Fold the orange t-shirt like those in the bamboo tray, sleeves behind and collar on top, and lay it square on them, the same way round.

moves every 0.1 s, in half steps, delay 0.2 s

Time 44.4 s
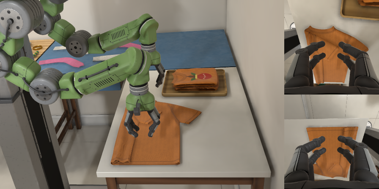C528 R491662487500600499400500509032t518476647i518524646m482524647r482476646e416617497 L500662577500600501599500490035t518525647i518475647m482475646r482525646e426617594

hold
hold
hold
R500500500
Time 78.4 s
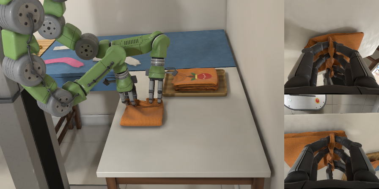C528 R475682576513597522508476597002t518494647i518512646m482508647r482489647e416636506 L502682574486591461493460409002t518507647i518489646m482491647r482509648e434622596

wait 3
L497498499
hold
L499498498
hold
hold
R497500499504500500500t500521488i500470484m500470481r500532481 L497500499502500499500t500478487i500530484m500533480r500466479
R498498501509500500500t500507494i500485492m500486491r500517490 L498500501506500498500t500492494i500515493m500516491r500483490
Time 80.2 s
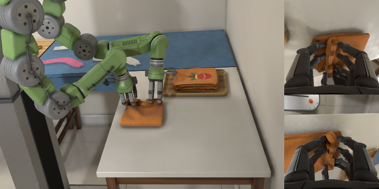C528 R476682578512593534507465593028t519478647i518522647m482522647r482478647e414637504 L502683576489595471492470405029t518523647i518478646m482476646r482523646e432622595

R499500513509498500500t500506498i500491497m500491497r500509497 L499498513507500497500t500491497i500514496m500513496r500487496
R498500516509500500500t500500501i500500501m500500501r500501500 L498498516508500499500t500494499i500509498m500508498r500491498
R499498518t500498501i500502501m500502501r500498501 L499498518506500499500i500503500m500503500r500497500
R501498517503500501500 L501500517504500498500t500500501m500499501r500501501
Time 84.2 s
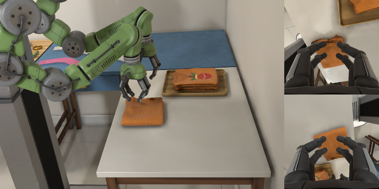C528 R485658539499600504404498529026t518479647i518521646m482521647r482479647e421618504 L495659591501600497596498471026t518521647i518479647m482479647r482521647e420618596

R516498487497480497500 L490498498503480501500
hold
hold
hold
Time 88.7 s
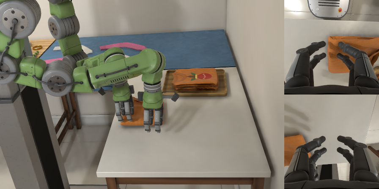C528 R500671508497600500481499402030t518477647i518523646m482523647r482477647e425612500 L472680544506600503509496599031t518524647i518477647m482476647r482524647e418641596

L499512498
L499514498
L498514501
L498516501
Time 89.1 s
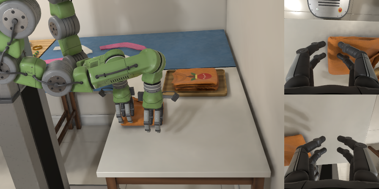C528 R500671508497600500481499402030t518477647i518523646m482523647r482477647e425612500 L472683544506600504509496599031t518524647i518477647m482476647r482524647e418641596

L497516499
L499514498
L500514500
L498510501
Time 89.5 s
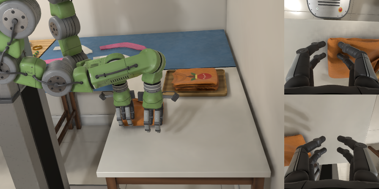C528 R500671508497600500481499402030t518477647i518523646m482523647r482477647e425612500 L472686544506600503509496599031t518524647i518477647m482476647r482524647e418641597

L498508501
hold
Lt501500500
hold
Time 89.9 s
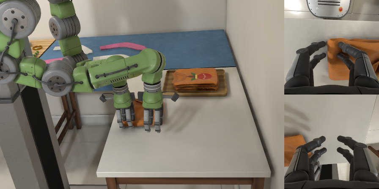C528 R500671508497600500481499402030t518477647i518523646m482523647r482477647e426612500 L472688543506600504509496599031t518524647i518477647m482476647r482523646e418642597

hold
hold
Lr500501501
hold
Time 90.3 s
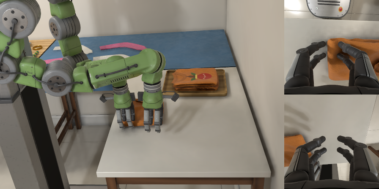C528 R500671508497600500481499402030t518477647i518523646m482523647r482477647e426612500 L472688543506600504509496599031t519524647i518477647m482476647r482523646e418642597

hold
hold
hold
Lt500499500r500501501
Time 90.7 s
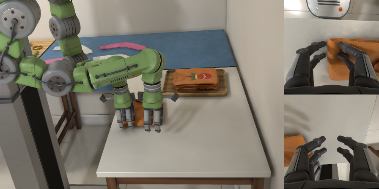C528 R500671508497600500481499402030t518477647i518523646m482523647r482477647e426612500 L472688543506600504509496599031t519524647i518477647m482476647r482523646e418642597

hold
Lt500496500i500505500m500505500r500496501
L498504505t500495500r500495500
L499504507i500505500m500505500r500495500
L498504505t500495500i500505500m500505500r500495500
L498504505t500495500i500505500m500505500r500495500
L499504507i500506500m500506500r500495500
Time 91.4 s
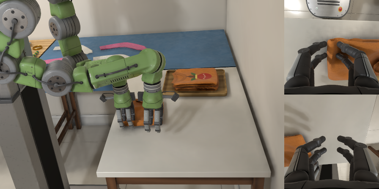C528 R500671508497600500481499402030t518477647i518523646m482523647r482477647e426612500 L472688544506600504509496599022t519520646i518481647m482481647r482519646e417642597

L499506507t500495500i500506500m500506500r500495500
L498506505t500495500i500506500m500506500r500495500
L497504508i500506499m500506499r500495500
L497506508i500506499m500506499r500495500
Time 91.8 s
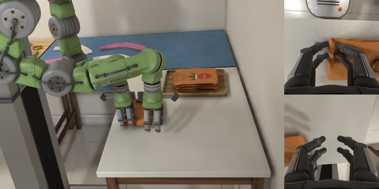C528 R500671508497600500481499402030t518477647i518523646m482523647r482477647e426612500 L473688545506600504509496599012t519515647i518487647m482486647r482515646e417642598

L498506505t500501500i500507499m500507499r500495500
Lr500495500
Li500507499m500507499r500499500
Li500507499m500502499
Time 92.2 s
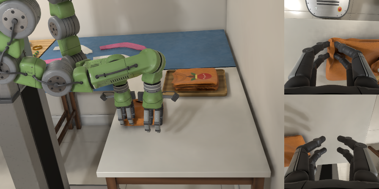C528 R500671508497600500481499402030t518477647i518523646m482523647r482477647e426612500 L473688546506600503509496599008t518513647i518490648m482489648r482512647e416642598

Li500508499
Li500506499
Lt500492497i500513493m500515494r500488495
Lt500483493i500525485m500527486r500476488
Lt500476488i500535476m500537478r500466480
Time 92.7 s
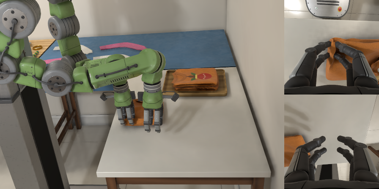C528 R500671508497600500481499402030t518477647i518523646m482523647r482477647e426612500 L473688546506600503509496599007t518515647i518493649m482489648r482512647e416642598

Li500533477m500535478
Lm500534478
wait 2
R498500505500498500500 L497504503497500499500i500533478
R499500513 L498504505494500501500
R501498522 L498504505490500502500
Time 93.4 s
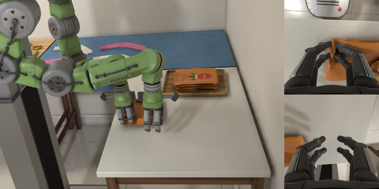C528 R500671508497600500481499402030t518477647i518523646m482523647r482477647e426612500 L473688546506600503509496599003t518513646i518494647m482492647r482510646e416642598

R499500527502498499500 L498504505486500502500
R499500533503496501500 L498502505482500499500
R501500537 L498502505480502500500
R499502538502496499500 L498502505478502501500
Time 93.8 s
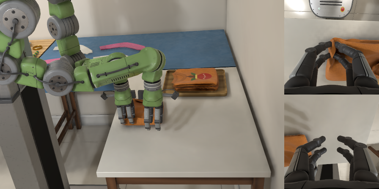C528 R500672513497600501483500401030t518477647i518523646m482523647r482477647e427612501 L473688547505600494509505599003t518513646i518494647m482492647r482510646e413642601

R499504538502496499500 L498502505478500501500
R501504537503496501500 L497502503478500501500
R500504535503496501500 L497502503481500502500
R497506534 L498502501485500500500
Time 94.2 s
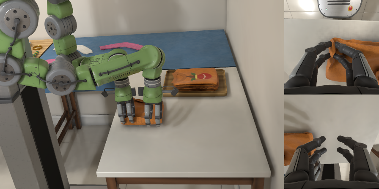C528 R500672522496600501486501401030t518477647i518523646m482523647r482477647e428613503 L473687547505598479510520597003t518513646i518494647m482492647r482510646e407641603

R499506533502496499500 L498502501489500500500
R499506533503496501500 L498502501494500501500
R498506531503496501500
R498508531
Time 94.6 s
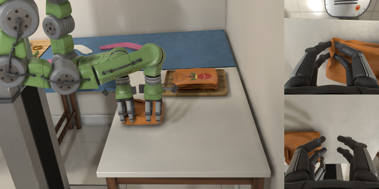C528 R500674529496600502489502401030t518477647i518523646m482523647r482477647e430614505 L473687547504595470510530595003t518512645i518494647m482492647r482510646e404641604

R498512531
R497516528
R498516525
R497514519
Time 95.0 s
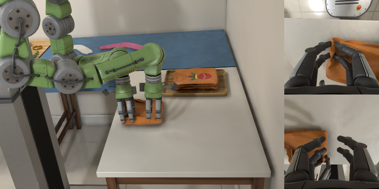C528 R500676536495600503490503400030t518477647i518523646m482523647r482477647e431614506 L473687547504595469510530595003t518512645i518494647m482492647r482510646e404641604

R499512513
R499506507
hold
R498500501
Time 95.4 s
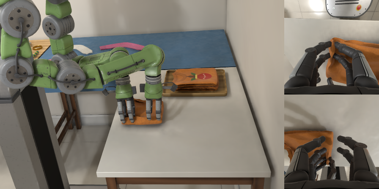C528 R500679540495600503490503401030t518477647i518523646m482523647r482477647e433616508 L473687547504595469510530595003t518512645i518494647m482492647r482510646e404641604

hold
hold
R499500498
R499504498
R497510499
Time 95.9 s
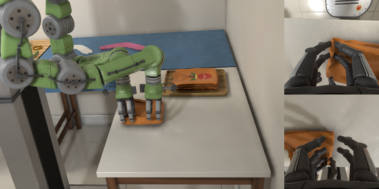C528 R500680541495600503490503401030t518477647i518523646m482523647r482477647e432616508 L473687547504595469510530595003t518512645i518494647m482492647r482510646e404641604

R498512501
R496514502
R496518502
R496520502
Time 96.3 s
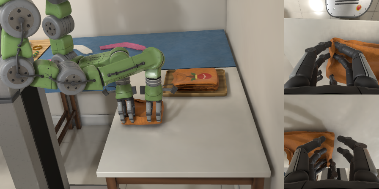C528 R500682541495600503490503401030t518477647i518523646m482523647r482477647e432617508 L473687547504595469510530595003t518512645i518494647m482492647r482510646e404641604

R498518501
R497518499
R496516500
R496512500
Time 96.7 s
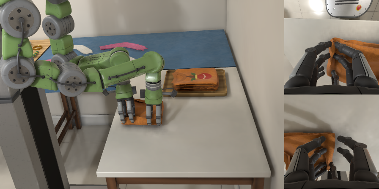C528 R500687541495600503490503401030t518477647i518523646m482523647r482478647e432619508 L473687547504595469510530595003t518512645i518494647m482492647r482510645e404641604

R498510501
R497508499
Rr500498501
hold
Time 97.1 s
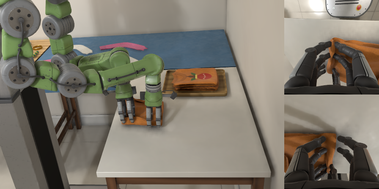C528 R500688541496600504490503401028t518478646i518523646m482523647r482479646e432619508 L473687547504595469510530595003t518512645i518494647m482492647r482510645e404641604

Rr500497501
R497506499t500499501i500499500m500499500r500499501
Rt500504501i500495500m500495500r500503501
R497506503
R498506505t500505500i500495500m500495500r500504500
R497508503t500505500i500495500m500495500r500504500
R497508503t500505500i500495500m500495500r500504501
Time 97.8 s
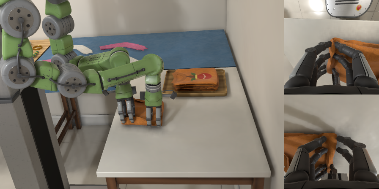C528 R500688542496600504490504401023t518481647i518520647m482520647r482481646e432619508 L473687547504595469510530595003t518512645i518494647m482492647r482510645e404641604

R497508503t500505500i500495500m500495500
R497508503t500505500i500494500m500494500r500504501
R497508503t500505500i500493499m500494499r500505500
R497508503t500505500i500492499m500493499r500505500
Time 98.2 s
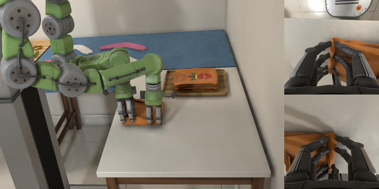C528 R500688543496600504490504401014t518486647i518517647m482515647r482486646e433619509 L473687547504595469510530595003t518512645i518494647m482492647r482510645e404641604

R497508503t500506500i500492499m500493499r500505500
Rt500501500i500497499m500493499r500505500
Rm500498499r500505500
Rr500506499
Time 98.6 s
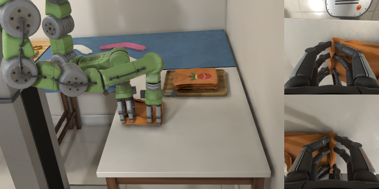C528 R500688544496600504490503401008t518490647i518515648m482513647r482490647e433619509 L473687547504595469510530595003t518512645i518494647m482492647r482510645e404641604

Rt500502499i500494498m500495498r500504499
Rt500512495i500481492m500481492r500516492
Rt500520490i500469484m500469484r500527484
Rt500523487i500465479m500464478r500533478
hold
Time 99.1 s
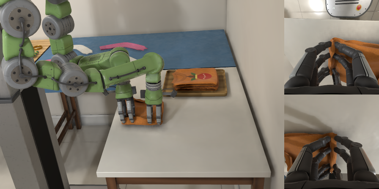C528 R500688544496600504490503401002t518493646i518511647m482512647r482492647e433619509 L473687547504595469510530595003t518512645i518494647m482492647r482510645e404641604

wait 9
R497504499 L497500499
R497498499 L497496499
R497492499 L498490501
R496486500m500466479r500532479 L498484501
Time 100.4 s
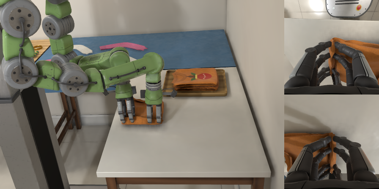C528 R500687544495600504490503401001t518493645i518510646m482511647r482493646e433619510 L473687547504595469510530595003t518512645i518494647m482492647r482510645e404641604

R496480502 L498480501
R499474503 L498476501
R499474503503500501500 L498476501
R497476503 L499478503502500499500
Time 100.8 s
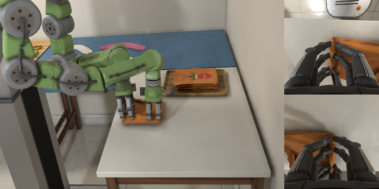C528 R500684545495600503490503401000t518493645i518510646m482511647r482493646e433618509 L473683547504595469510530595003t518513645i518494647m482492647r482510645e405641604

R500476504503500501500 L500478504
R501476506504500500500 L499476507502500499500
R499474507 L499478507
R497476508503500501500 L499478507502502499500
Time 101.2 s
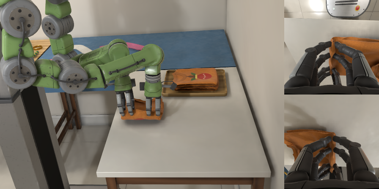C528 R500679546495600506490505401000t518493645i518510646m482511647r482493646e433616510 L473678548504595470510529595003t518513645i518494647m482492647r482510645e405640603

R500478509503500501500 L499480507
R501480506503500501500 L499484507503500501500
R498486505503500501500 L498486505
R500490504 L497490503
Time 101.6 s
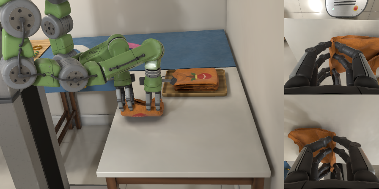C528 R500674548494600508490507401000t518493645i518510646m482511646r482493646e434615510 L473674550505596471511528595003t518513645i518494647m482492647r482510645e406640602

L499494503
R498496501
hold
hold
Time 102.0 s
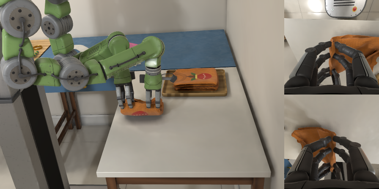C528 R500672548494599509490508401000t518493645i518510646m482511646r482493646e434614510 L473672551504596472510528596003t518513645i518494647m482492647r482510645e407640602

hold
R499494503502500499500 L498494501
R500490504 L500490504501500497500
R501484508502500499500 L501484508
R503478512 L502478510
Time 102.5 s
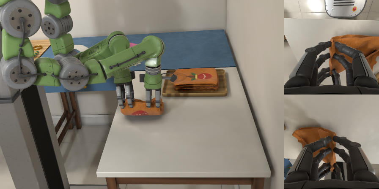C528 R500671549494599509490509401000t518493645i518510646m482511646r482493646e434614510 L473671552505596472510527596003t518513645i518494647m482492647r482510645e407640602

R505472515504500500500 L505472515502500499500
R505468517 L505470517
R507468517504500500500 L507468517501500497500
R509468516 L509468516501500497500
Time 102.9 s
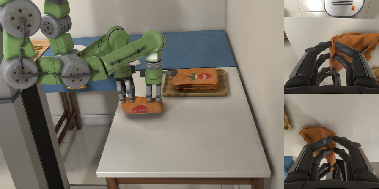C528 R502667552494599512490511401000t518493645i518510646m482511646r482493646e436612511 L474666554506596473511526596003t518513645i518494647m482492647r482510645e408639601

R508468514504500498500 L509470516504500498500
R511468515504500498500 L508470514
R510470513 L510472513501500497500
R510472513504500500500 L510472513501500497500
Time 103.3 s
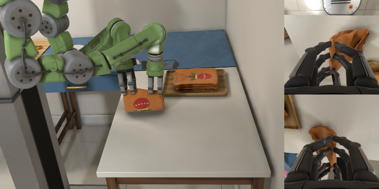C528 R504659556495599514490514401000t518493645i518510646m482511646r482493646e439609513 L477659559507596474511525596003t518513645i518494647m482492647r482510645e410637599

R510472513 L510472513504500498500
R512470512502502499500 L512472512504500498500
R514470511504502498500 L514470511503500497500
R516472511504502498500 L516470513503502497500
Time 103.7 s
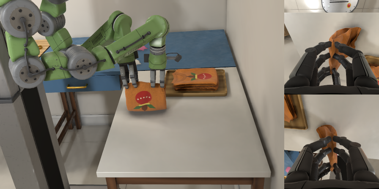C528 R507653559495599516490516402000t518493645i518510646m482511646r482493646e443605515 L480653562508597476511523597003t518513645i518494647m482492647r482510646e412632598

R517472510502504499500 L518472512503504497500
R518472507502506499500 L518472512503504497500
R520472506503506497500 L519472514503504497500
R518474507503506497500 L518474512503504497500
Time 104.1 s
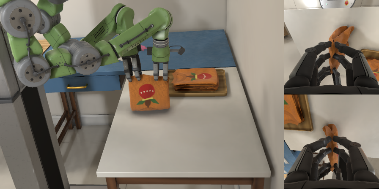C528 R511647561496598518487518402000t518493645i518510646m482511646r482493646e447602517 L484647565510597478514521597003t518513645i518494647m482492647r482510646e415626597

R515476504502506499500 L517476510503506497500
R516478502502506499500 L517478510504506498500
R516482502504508498500 L517482508504506498500
R513484501504508498500 L514484507504508498500
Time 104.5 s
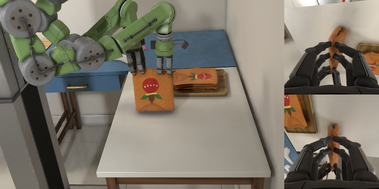C528 R516642563498598520483519403000t518493645i518510646m482511646r482493646e450600518 L489641567510597479518519597003t518513645i518494647m482492647r482510646e418620596

R510488498502510499500 L512486508506510498500
R509490496504512498500 L512488508507512497500
R508490494504516498500 L515492509507516497500
R508492492504520500500 L515492509509520496500
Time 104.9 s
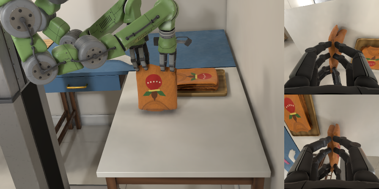C528 R519639563500598522476522405000t518493645i518510646m482511646r482493646e451599518 L492639569510598482525515596003t518513646i518494647m482492647r482510646e421615595

R507492491504524500500 L514492511509522496500
R506494489504526500500 L514492511509524496500
R503494488504528498500 L514494511511528495500
R500494489504526498500 L514494511511526495500
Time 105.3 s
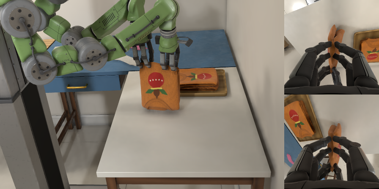C528 R521637561504597525460524412000t518493645i518510646m482511646r482493646e451601516 L496637572510599487541508591003t519513646i518494647m482492647r482510646e423612595

R499494494503516501500 L508494508507516495500
R498498496
R497500499500502500500
hold
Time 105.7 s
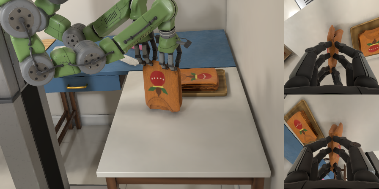C528 R522637560507596526449526418000t518493645i518510646m482511646r482493646e450602515 L498637574511599491552502585003t519513646i518494647m482492647r482510646e424610594

hold
hold
hold
hold
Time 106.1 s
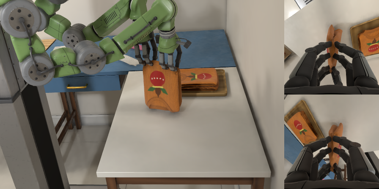C528 R522637560508596526449526418000t518493645i518510646m482511646r482493646e450603515 L498637574511599491552502585003t519513646i518494647m482492647r482510646e424610594

hold
hold
L497500499500502500500
hold
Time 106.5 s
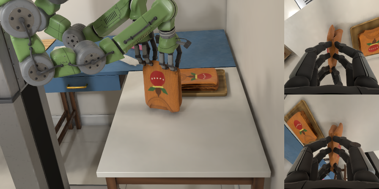C528 R522637560508596526449526418000t518493645i518510646m482511646r482493646e450603515 L498637574511599491552502585003t519513646i518494647m482492647r482510646e424610594

hold
hold
hold
hold
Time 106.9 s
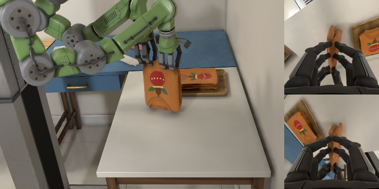C528 R522637560508596526449526418000t518493645i518510646m482511646r482493646e450603515 L498637574511599491553502585003t519513646i518494647m482492647r482510646e424610594

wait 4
R498498496500504500500 L500498500502504499500
R498498494500510500500e495498498 L503498501503508501500
R495498493501514497500e489502496 L504496505504514500500e512500497
R495496493501518497500 L507496506506520498500
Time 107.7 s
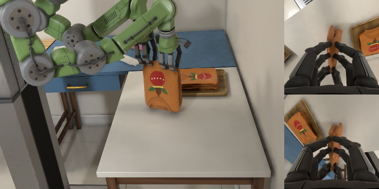C528 R522637559508596525447526419000t518493645i518510646m482511646r482493646e449603515 L499637574511599491554501584003t519513646i518494647m482492647r482510646e425609594

R493496490499524498500 L509496507507524497500
R493494490499528498500 L510494509507526497500
R492498491500530500500 L511496510507528497500
R492494491502530499500 L512496508507530495500e511500500
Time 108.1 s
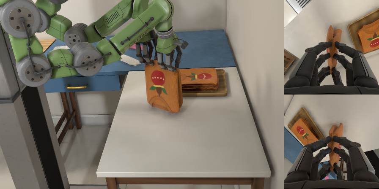C528 R521636558513596524437527427000t518493645i518510646m482511646r482493646e447604514 L500636575511599494565498576003t519513646i518494647m482492647r482510646e427609594

R492494491499528498500e495508498 L512494508507528495500e514506498
R490494491499528498500e486500497 L511492506507528495500
R488492492499528498500e486498497 L511492506507528495500
R486494493500526500500e488502498 L509494507507526495500
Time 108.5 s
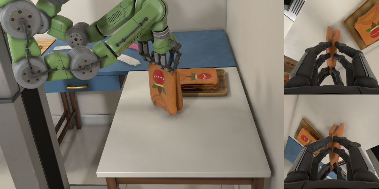C528 R520636556519596520421527445000t518493645i518510646m482511646r482493646e443606514 L504635578512599496581492558002t519513646i518494647m482492647r482510646e429609594

R487494495500526500500t501521488e492506501 L509494505505526496500
R487494495498528501500 L509492505505526496500
R487494495498526501500 L509492505504526494500
R485492496498526501500 L508492503504526494500
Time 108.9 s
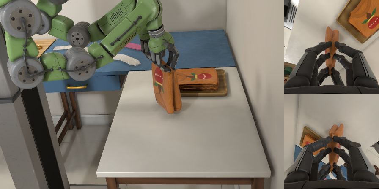C528 R518634554524596516412528462000t518493645i518510646m482511646r482493646e440607514 L507634579515599497591487540002t519513646i518494647m482492647r482510646e430608594

R486492497498526501500 L509492500504526494500
R486490497499526503500 L509492500504526494500
R486490497499526503500 L508490503503524497500
R484490498499524503500 L508488503503524497500
